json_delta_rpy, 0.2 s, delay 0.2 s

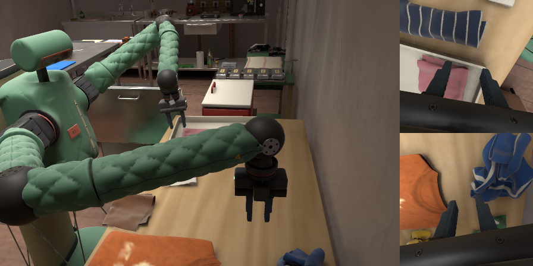R 858 -569 221, -1 0 -100, 100 0 -1, 29. L 558 97 133, 13 0 -99, -99 0 -13, 47. Base. Camera 799 -1165 746, -10 88 -46, 99 9 -4

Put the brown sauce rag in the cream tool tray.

{"left": {"position": {"x": -4.4, "y": -40.1, "z": 1.7}, "rotation": {"roll": -0.1, "pitch": 1.0, "yaw": 0.1}, "grip": 0.48}, "base": {"forward": 0.0, "left": 0.1, "turn_left": 0.0}}
